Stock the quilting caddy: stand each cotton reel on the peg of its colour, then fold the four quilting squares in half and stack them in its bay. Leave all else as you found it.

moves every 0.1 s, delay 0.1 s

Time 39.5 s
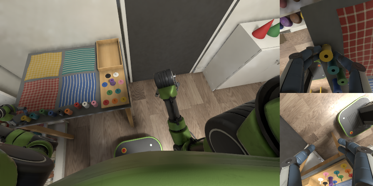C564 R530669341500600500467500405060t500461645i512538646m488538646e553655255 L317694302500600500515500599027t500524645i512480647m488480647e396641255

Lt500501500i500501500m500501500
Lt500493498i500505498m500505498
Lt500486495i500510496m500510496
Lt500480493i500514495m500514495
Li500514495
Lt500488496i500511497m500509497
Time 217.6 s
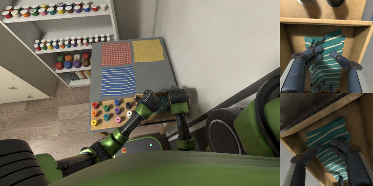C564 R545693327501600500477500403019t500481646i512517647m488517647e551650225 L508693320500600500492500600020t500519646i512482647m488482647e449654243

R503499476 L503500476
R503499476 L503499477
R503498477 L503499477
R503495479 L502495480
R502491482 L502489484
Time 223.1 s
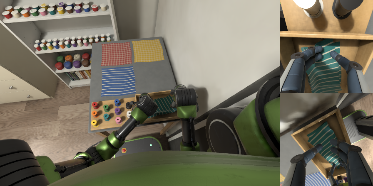C564 R547673318501600500477500403019t500481646i512517647m488517647e552649221 L503695317500600500492500600020t500519645i512482647m488482647e444655240

L500501505
L500500504
L500500503
Lt500501500
hold
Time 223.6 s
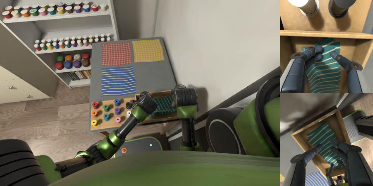C564 R547673318501600500477500403019t500481646i512517647m488517647e552649221 L503695319500600500492500600020t500519645i512482647m488482647e445655240

hold
R498498504t500498500i500502500m500502500 L500494500
R495497510500499501500t500490500i500511500m500511500 L500487500i500501500
R492495519t500485500i500515500m500515500 L500476500
R488493527 L499466500i500501500
R481493532500499500500i500508500m500508500 L498457500i500499500
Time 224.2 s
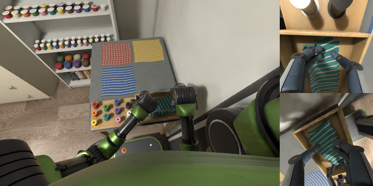C564 R545673321500600500477500403035t500473646i512525647m488525647e551650225 L503691319500600500492500600020t500520645i512482647m488482647e446655241

R474495534500499500500 L496452502t500504500i500495500m500495500
R467497533500498500500 L486457510500499500500t500513500i500486500m500487500
R462499531 L475467518499497501500t500514500i500485500m500485500
R459500529500498501500 L465480525499496501500
R458500527 L459490529499495500500
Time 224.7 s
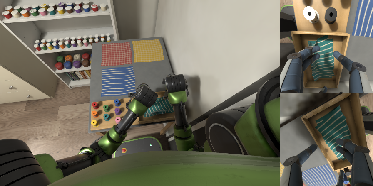C564 R533671335500600500479500402050t500466646i512533647m488533647e550655246 L498674323500600500490500600044t500531645i512470647m488471647e449654246

R457500527 L456497531500495500500i500498500
R457500526500499500500 L455499532500494500500
R457501526 L455500533500494500500
R458501526500499500500 L455500533500494500500
R458501527 L455500533500495500500
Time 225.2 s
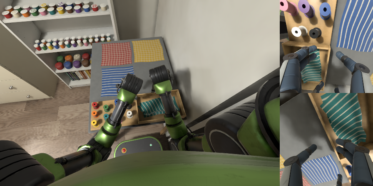C564 R518672345500600499481499402050t500466646i512533647m488533647e546655258 L483673334500600499483501599050t500534645i512467647m488467647e448654249

R458501527500499501500 L455501532500495501500
R458501527500498501500 L456500532501495501500
R458501527 L456500532500495501500
R459501526 L456500532500495500500
R459501526500499500500 L455501533500494500500
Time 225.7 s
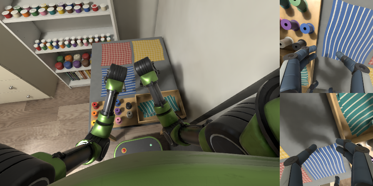C564 R501673356500600499482499402050t500466646i512533647m488533647e538653272 L465673347500600498476502597050t500534645i512467647m488467647e446652256

R459503526 L455503532500494500500
R459507526500499500500 L456506532501494500500
R461514526 L459512531
R465520524 L462519530
R470524521 L467524526500499501500
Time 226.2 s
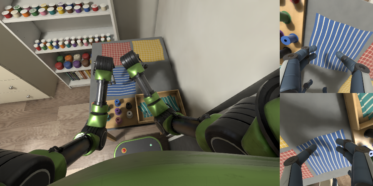C564 R485675367500600498484498401050t500466646i512533647m488533647e528648283 L447675361501600498469502595050t500534645i512467647m488467647e443650265

R475525517 L472526522
R481522513 L479522517
R487517508 L485517512
R492509505 L491510506
L496505502
